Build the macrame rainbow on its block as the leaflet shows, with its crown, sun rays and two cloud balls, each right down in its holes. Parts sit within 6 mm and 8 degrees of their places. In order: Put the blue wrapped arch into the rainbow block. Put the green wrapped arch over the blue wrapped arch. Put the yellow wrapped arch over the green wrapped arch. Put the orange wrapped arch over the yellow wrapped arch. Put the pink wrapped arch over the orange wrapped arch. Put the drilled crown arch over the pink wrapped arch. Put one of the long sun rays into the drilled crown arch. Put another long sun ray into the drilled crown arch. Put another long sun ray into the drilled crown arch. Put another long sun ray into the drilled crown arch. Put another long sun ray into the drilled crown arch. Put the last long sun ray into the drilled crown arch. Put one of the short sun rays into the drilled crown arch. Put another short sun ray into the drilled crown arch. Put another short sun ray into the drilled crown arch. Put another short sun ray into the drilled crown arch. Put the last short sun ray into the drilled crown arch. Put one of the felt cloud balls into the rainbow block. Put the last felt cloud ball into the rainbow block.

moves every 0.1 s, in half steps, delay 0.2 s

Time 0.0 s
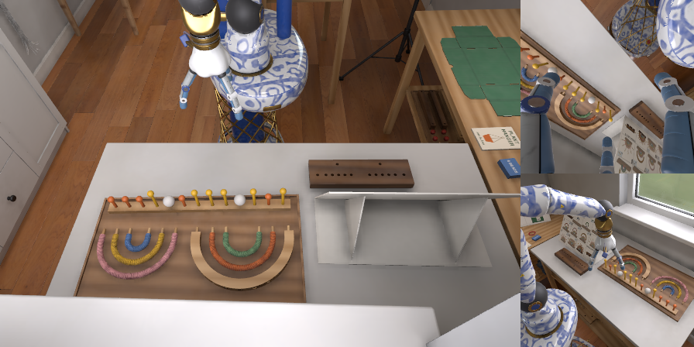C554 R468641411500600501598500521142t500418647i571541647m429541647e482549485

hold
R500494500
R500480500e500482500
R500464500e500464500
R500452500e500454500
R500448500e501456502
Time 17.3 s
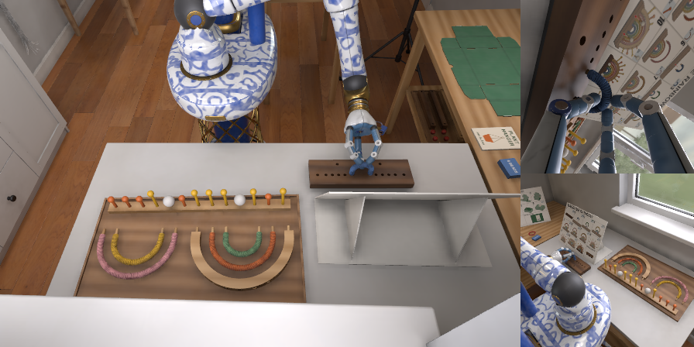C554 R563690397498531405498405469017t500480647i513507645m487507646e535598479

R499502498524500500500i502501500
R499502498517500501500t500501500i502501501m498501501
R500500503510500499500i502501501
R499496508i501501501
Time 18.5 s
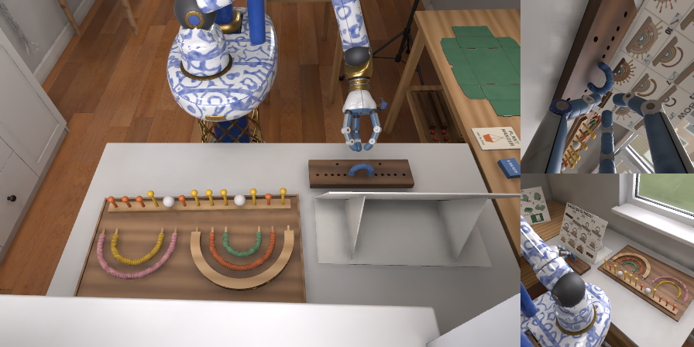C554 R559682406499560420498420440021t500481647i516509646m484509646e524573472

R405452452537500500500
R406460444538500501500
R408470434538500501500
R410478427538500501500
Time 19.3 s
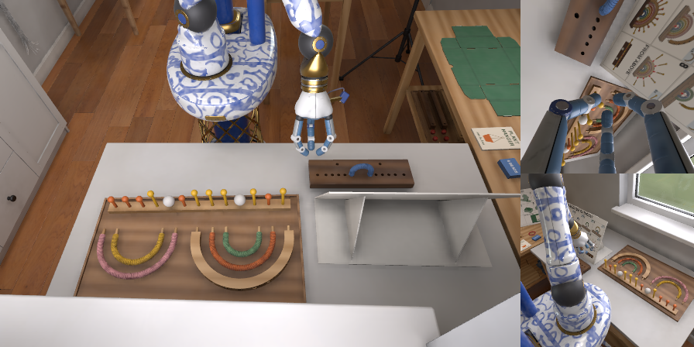C554 R523666387499592462499462408021t500481647i516509646m484509646e485545445

R421518412538498498500
R424522412537498500500
R428530414530500501500
R431536417520500501500
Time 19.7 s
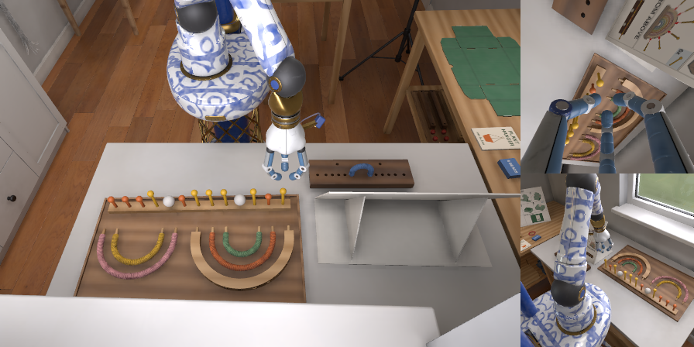C554 R506668371500599488499488401021t500481647i516509646m484509646e469550425

R435544419
R439550421502500499500
R446560425
R451570431
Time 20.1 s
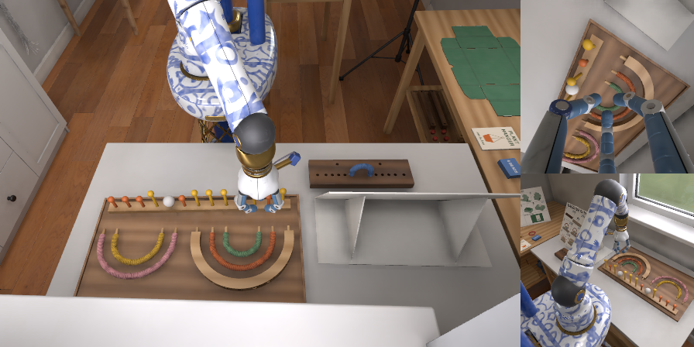C554 R491676353500600505499505400021t500481647i516509646m484509646e461564408

R464576449
R477574467
R491558484
R499536496
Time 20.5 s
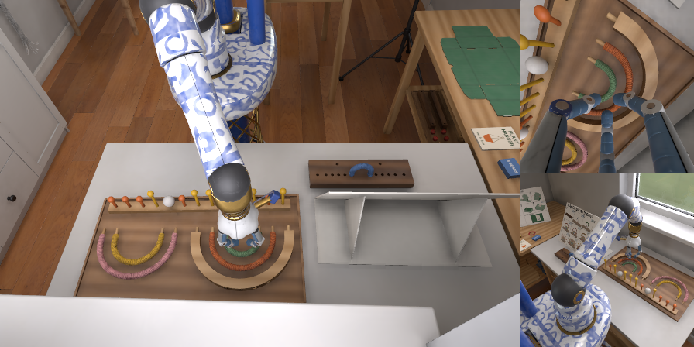C554 R481690340501600506499506400021t500481647i516509646m484509646e457579397

R500516500
hold
R500500500498500501500
hold
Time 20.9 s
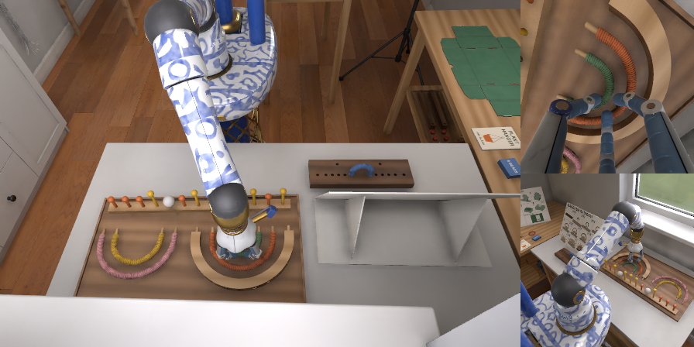C554 R480699338500600505499505400021t500481647i516509646m484509646e457585394

Rt500498499i501501500m498501500
R500504500
R499508498t500499500
R499510498
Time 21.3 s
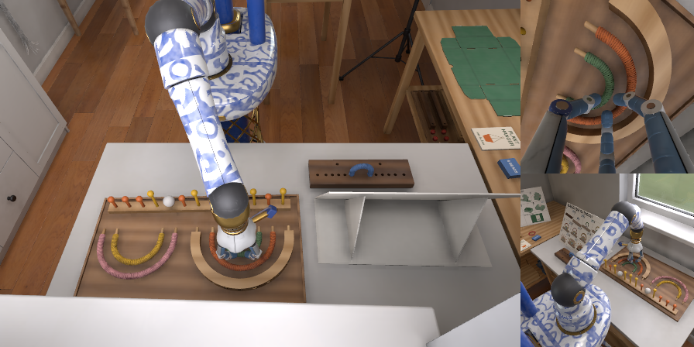C554 R480699338500600504499504400022t500481647i517509646m484509646e458585394

R500510500
R500510500
R500510500
R500510500e493510495
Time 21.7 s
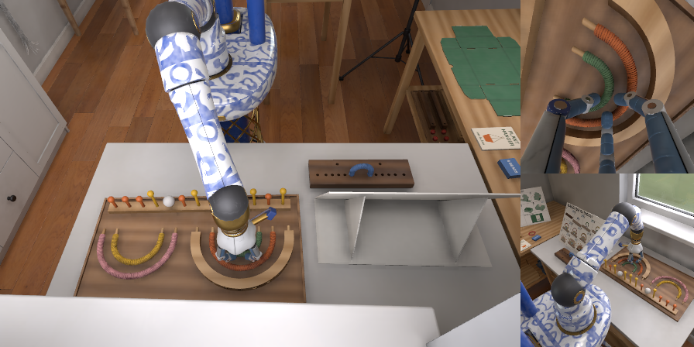C554 R479701337500600504499504400025t500479647i517510646m482510646e458586394

R500510500
R498510501
R501510502
R500510500
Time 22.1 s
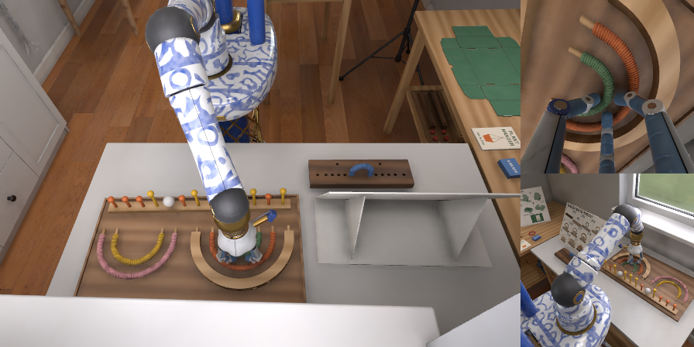C554 R479703337500600504499504400025t500480647i517510646m482510646e457588393

R500508500
R500508500
R500500500
Ri501501501
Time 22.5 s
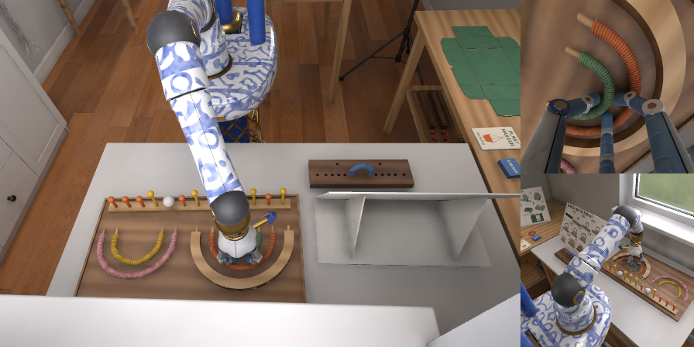C554 R480705337500600504499504400024t500480647i517510646m482510646e457589393

hold
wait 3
Rt500505500i497498500m504499500
Ri496498500m504498500
R497500500t500506500i496498500m504498500
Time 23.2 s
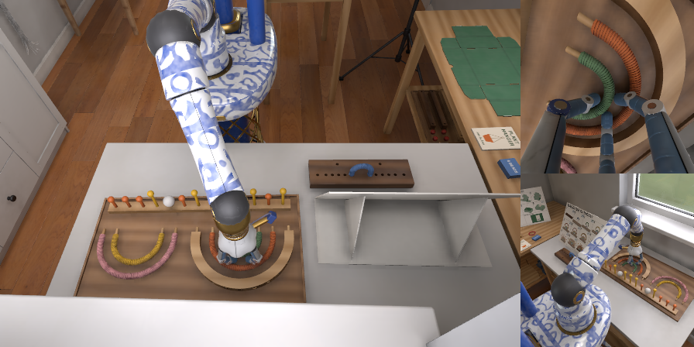C554 R480705337500600504499504400025t500480647i517510646m482510646e457589393

Rt500501499i499500500m500499500
Rt500505497i495497497m505497497
R500500500t500509496i490494495m510494495
Rt500511495i487492493m513493493
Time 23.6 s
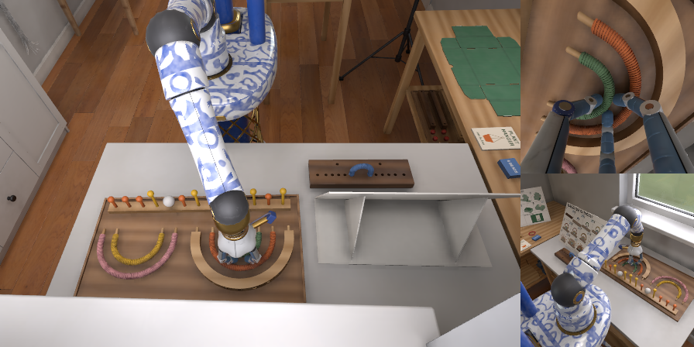C554 R479705337500600504499504400019t500483647i516509647m484509647e457589393

Rm511493494
Rt500511495i491492495m509492495
Rm508492495
hold
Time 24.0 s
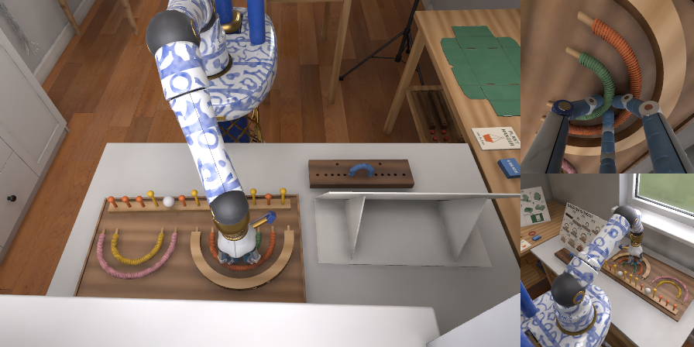C554 R479705337500600504499504400014t500484646i512508646m488509645e457589393

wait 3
Ri492491494m508492495
hold
R500494500
R500484500
R501464504i493491495m507491495
R505440512
R514422525
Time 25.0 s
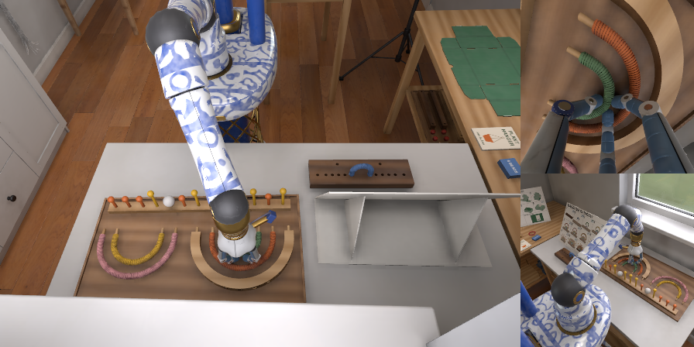C554 R479704337500600504499504400014t500484647i512508645m488508645e457588393

R529416546
R541418562
R549426574
R551436580497500500500
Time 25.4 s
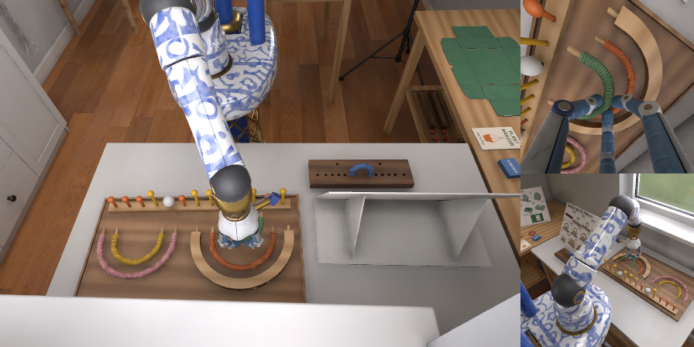C554 R482689342500600503499503400014t500484647i512508645m487508645e457575399

R555446582487500501500i494491495
R555452582476500500500
R555460579467500499500
R557464578463500500500t500512494i494491496m506492496
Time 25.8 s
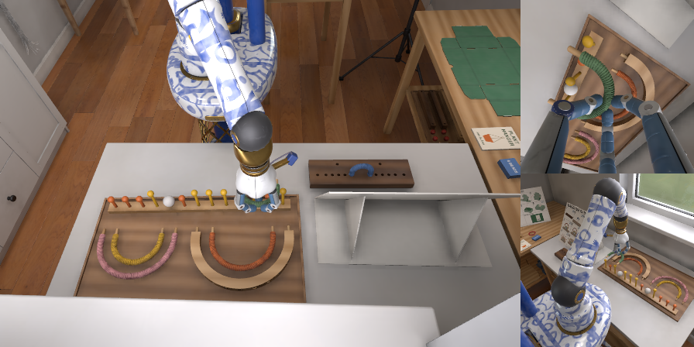C554 R493675358500600498499498400014t500484647i512508645m488508645e462559413

R558470576462500502500
R558474576462500502500
R560478575463502500500e561478601
R563480575464502502500e556490592
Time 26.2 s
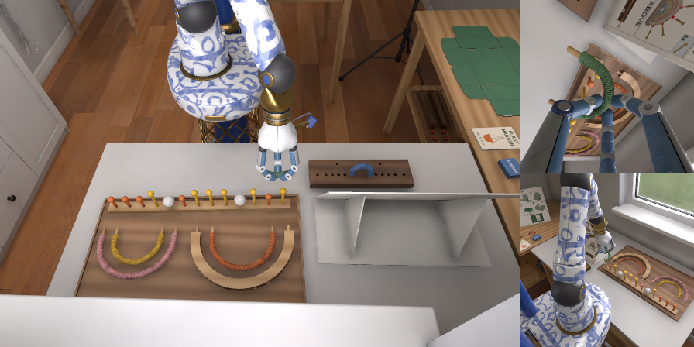C554 R505667374499596472499472404014t500484647i512507645m488508645e474545435

R566486573463502500500e558500585
R570490571460500500500e558510576
R572494570460500500500i495491496m505492497
R575498568460502500500
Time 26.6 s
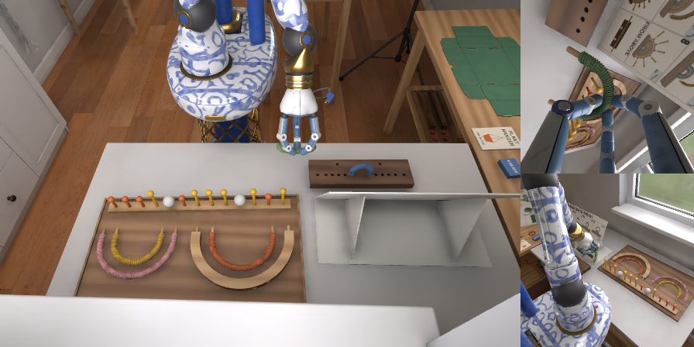C554 R518663389498585447499447415014t500483647i513507645m488507645e486542455

R576504563460502500500
R579510561459500501500
R580518555459500501500
R582526545459500499500t500513494m504491496
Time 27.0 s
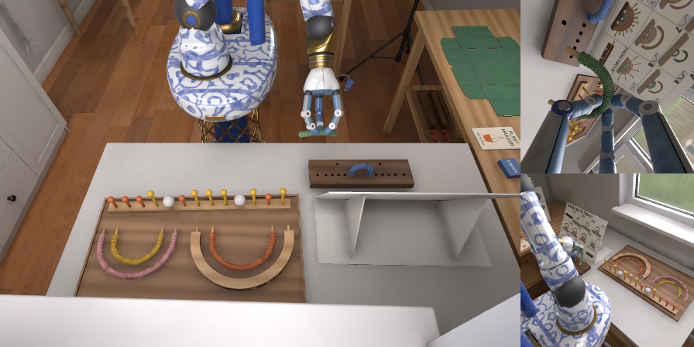C554 R533662402498566425499425434014t500483647i513507645m488507646e500548467

R583538531459500499500
R580546513460500500500
R570554486462500502500
R554556461463500500500
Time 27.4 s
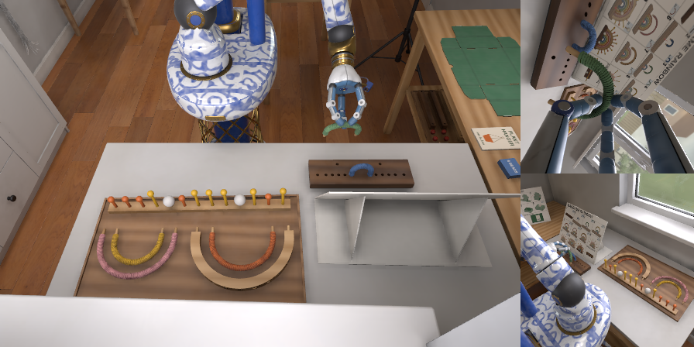C554 R551666411497541409499409459014t500483647i513507645m488507646e519567479

R531548441470498499500
R510536435479498500500
R501524446
R498514464497498500500
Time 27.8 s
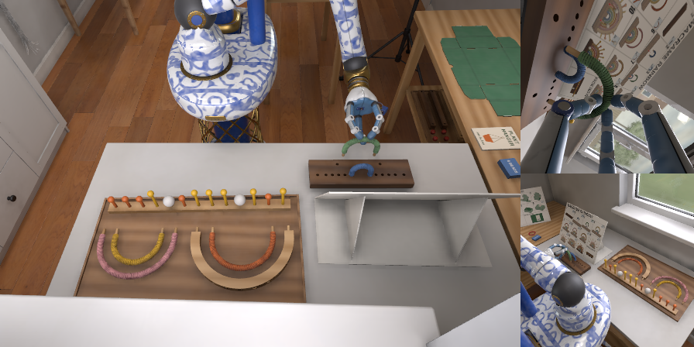C554 R563676404497516401500401484014t500483647i513507645m488507645e533593482

R497504481
hold
hold
hold
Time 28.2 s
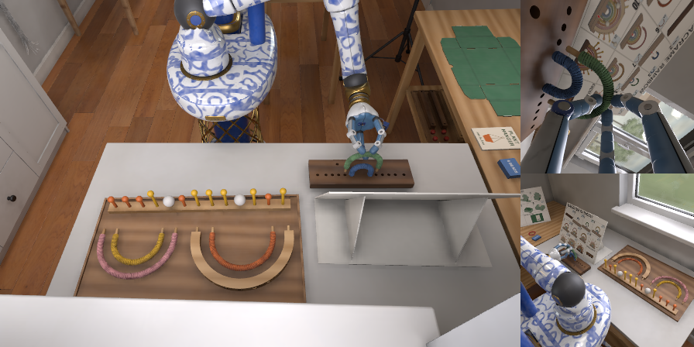C554 R563679396497511401500401489014t500483647i513507645m487507645e535599479

R500506500498502501500
R502512499496502501500
R503512500496502501500
R500508500
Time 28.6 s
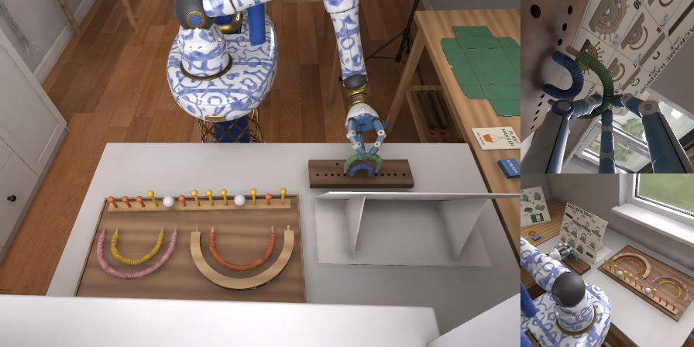C554 R563680396497510401500401490014t500483647i513507645m487507645e535600479

R500504500
hold
hold
hold
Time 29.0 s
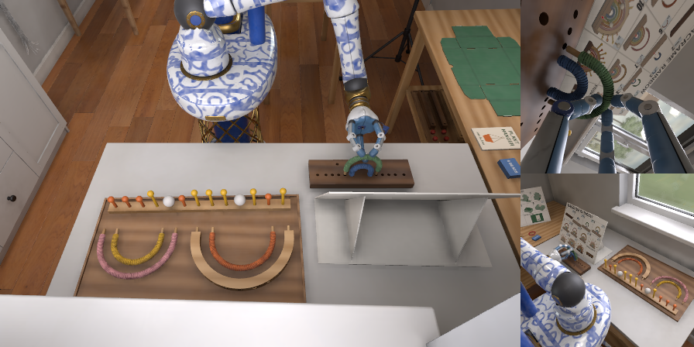C554 R563682396496509400500400491014t500483647i513507645m487507645e536603479

hold
R498502501
Rt500514493i496492496
R500502500
R500504500499502498500
R500508500
R500510500500500500500
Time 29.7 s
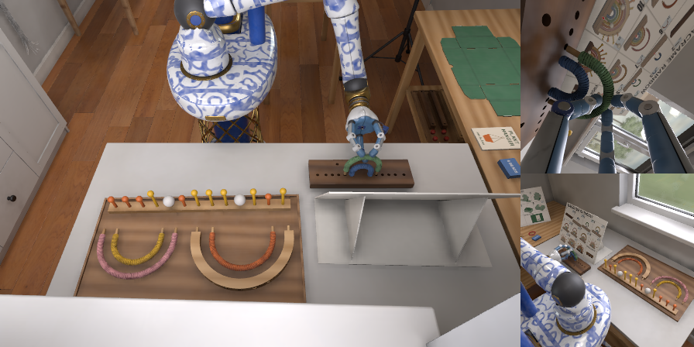C554 R563682396496509400500400491014t500483647i513507645m488507645e536603479

R500510500
R500508500
hold
hold
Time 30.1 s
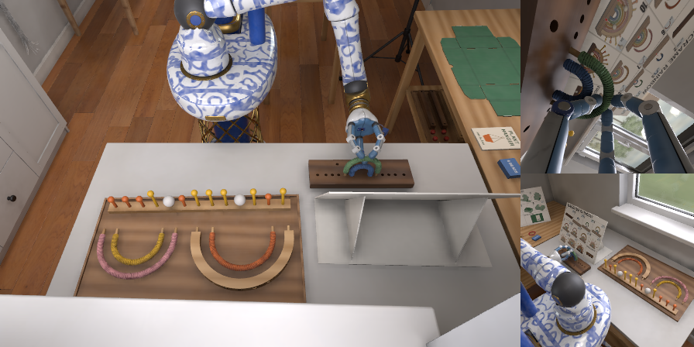C554 R563684396496508400500400492014t500483647i513507645m488507645e536605479

hold
R500498500504500499500t500507497i498496499m502496499
R498498501510500499500t500501500i499500500m501500500
R498498501518500500500t500499500i501500500m499500500
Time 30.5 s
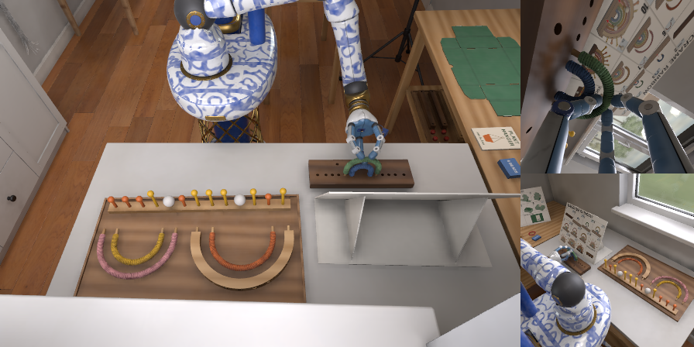C554 R563685396496509400500400491014t500483647i513507645m487507645e536606479

R500500500524500500500t500499500i502500500m498500500
R500502500530500501500
R500504500531500499500t500499500
R500506500531500499500t500499500
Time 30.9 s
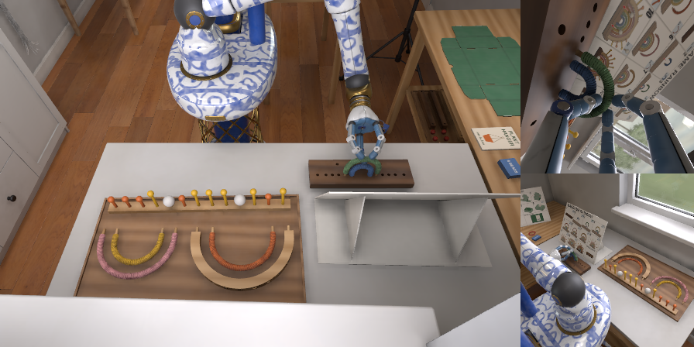C554 R563685397496523403500403477017t500482647i514509646m487509646e535599476

R500506500530500498500t500498500
R500504497524500500500
R499504498518500500500t500497500i501500499
R500502503t500499500
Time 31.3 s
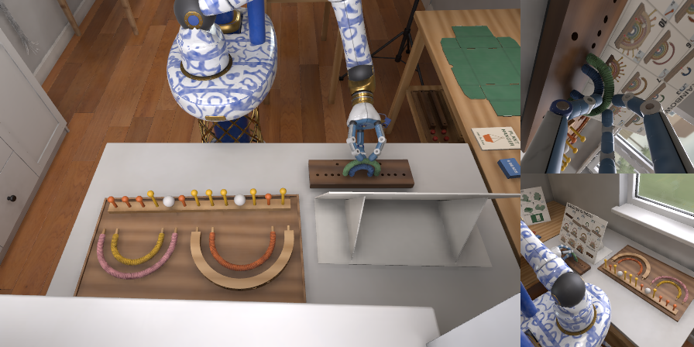C554 R563687397496545411499410455019t500481647i515508646m486509646e531587469

R501498507t500501500m499499499
R500492516t500501500i500498500m499498499
R500486524
R496474538506506500500
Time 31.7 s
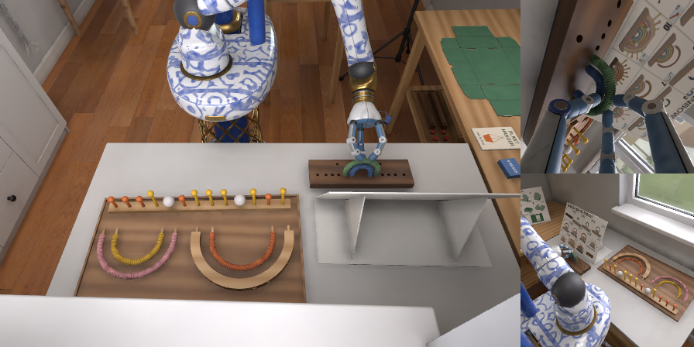C554 R563687398496548413499412452020t500481647i515509645m485509646e530585468

R490462546510512499500i500501501m499501501
R465452536514520498500i501501501
R439446518520526499500i501501501
R419446496524526497500i501501501
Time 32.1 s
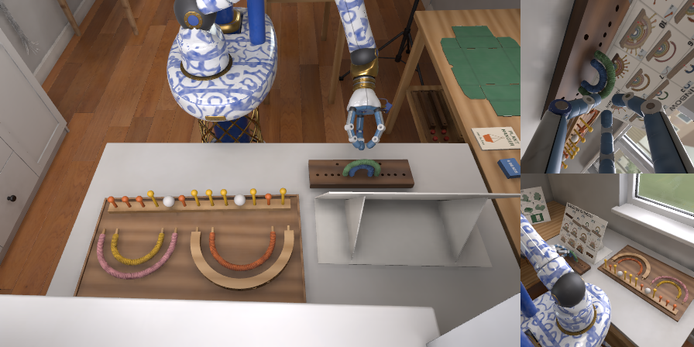C554 R562681406492553415496415448020t500481647i515508646m484508646e527579470

R405450476526526496500
R399456466526524493500
R396462460526522493500
R395468456526518493500
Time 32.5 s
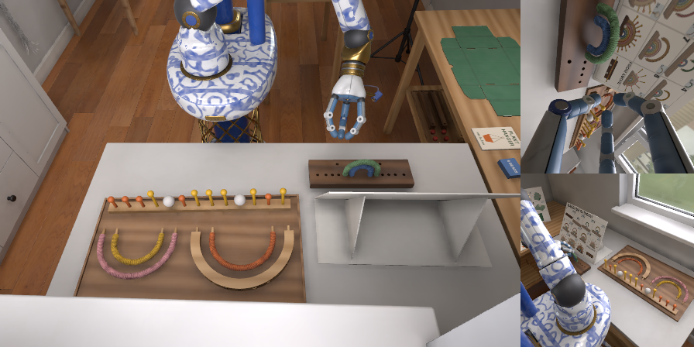C554 R544670405480567428483425436021t500481647i516509647m484509646e516562464

R396474450526514493500
R396478447525512492500
R396480447526508490500
R396484447526504490500
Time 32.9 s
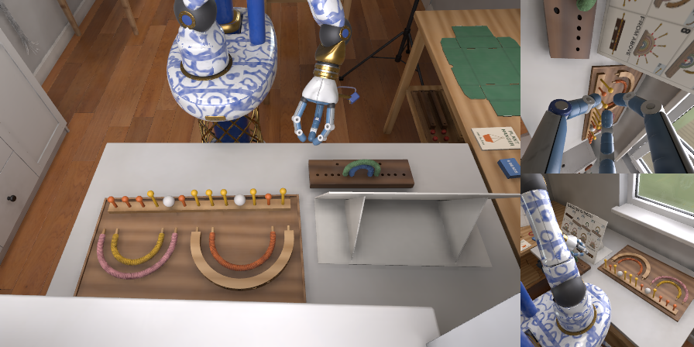C554 R519664395477581446470442425022t500481647i517509647m484509646e494547454

R397488446523500490500
R399492445523496490500
R398494443525492492500
R398496440525490492500
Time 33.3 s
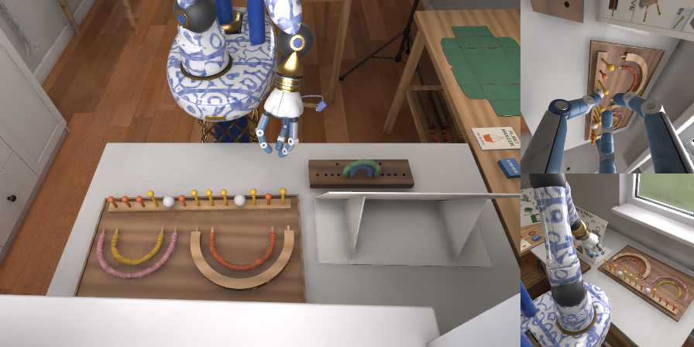C554 R498662385484591462466459415022t500481647i517509647m484509646e477541448

R398500440525486492500
R398506440525482492500
R396508442526478493500
R399512442524474495500
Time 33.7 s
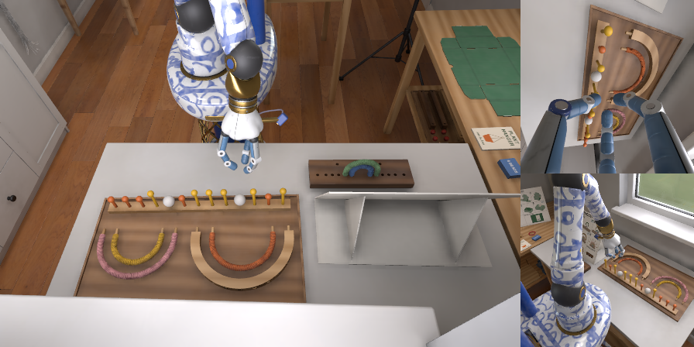C554 R479662374492597477471475408022t500481647i516509647m484509646e466541441

R402514442524472495500
R405518445524472497500
R407520445521474500500
R407524445513482499500
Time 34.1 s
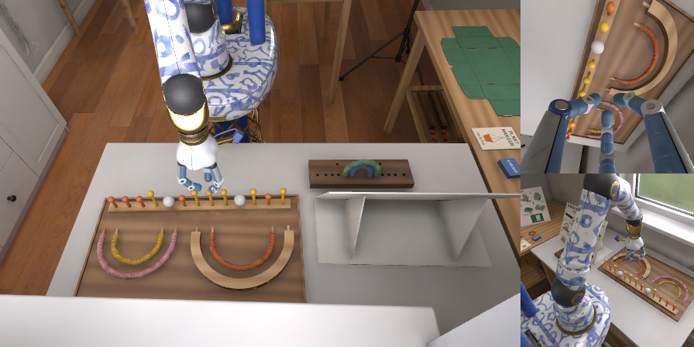C554 R459665363499600494488494401022t500481647i516509647m484509646e451546428

R406528444506490500500
R407534445
R410538446
R410544446
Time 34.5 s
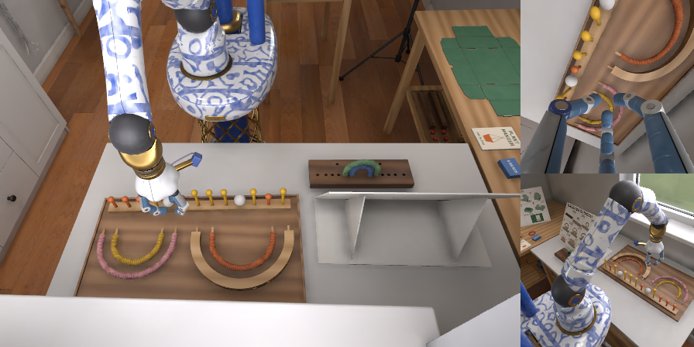C554 R439670351500600504500504400022t500481647i517509647m484509646e440557415

R414550447
R418560449
R427566455
R444572464
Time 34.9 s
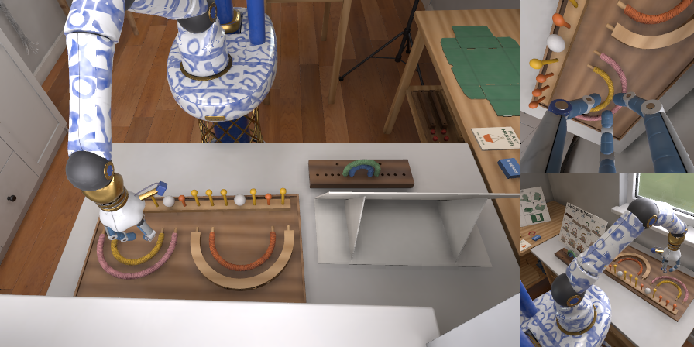C554 R421680340501600504500504400022t500481647i517509647m484509646e430570406

R463574476
R484558488
R496538495
R502518499
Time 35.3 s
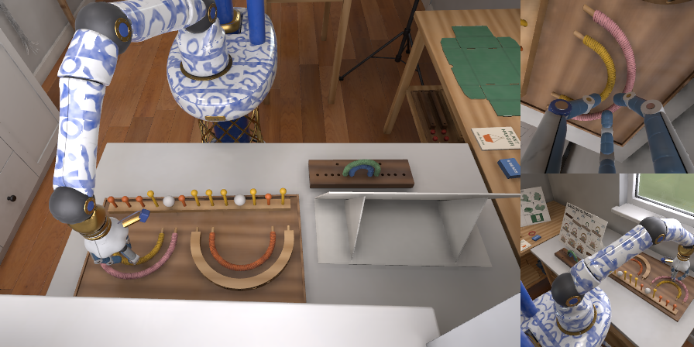C554 R410696334501600504500504400022t500481647i517509647m484509646e424587399

hold
hold
hold
hold
